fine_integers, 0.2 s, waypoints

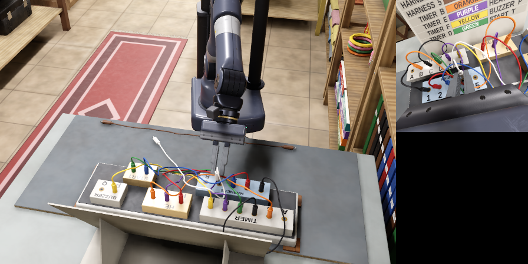R 679 -42 237, 68 -15 -72, -22 -98 0, 11. Base. Camera 1468 -109 1022, -77 2 -64, 2 100 1
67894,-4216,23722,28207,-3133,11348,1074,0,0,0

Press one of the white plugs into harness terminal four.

67897,-4219,23721,28207,-3133,11346,0,3,1,-1
